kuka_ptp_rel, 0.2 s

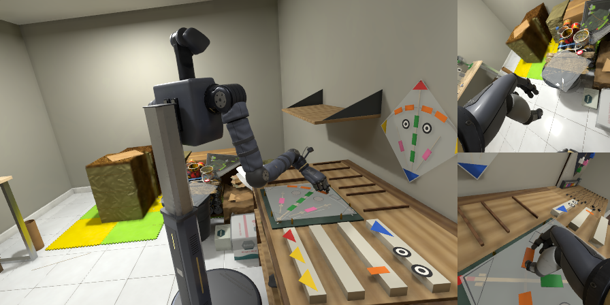R joints 0 16 -2 94 -29 -91 117, 438 -438 895, 32 -17 -93, -32 -94 6, 17, tips 14 25 124, 15 69 126, 7 44 74, -10 40 66, -21 39 60. L joints 69 77 -83 122 53 -108 134, 400 441 1109, 0 0 -100, 0 -100 0, 33, tips 15 -23 125, 24 -71 126, 6 -71 125, -10 -40 66, -21 -39 59. Torso joints 887. Base. Camera -591 -859 1427, 67 69 -27, 69 -72 -11

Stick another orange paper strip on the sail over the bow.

R: PTP_REL {A1 -0.04, A2 0.10, A3 0.12, A4 0.22, A5 0.09, A6 -0.12, A7 -0.18}
R: GRIP(16.4)
R: SET_thumb({thumb_x 0.5, thumb_y 1.0, thumb_z 0.1})
L: PTP_REL {A1 0.00, A2 0.00, A3 0.00, A4 -0.05, A5 0.00, A6 0.04, A7 -0.04}
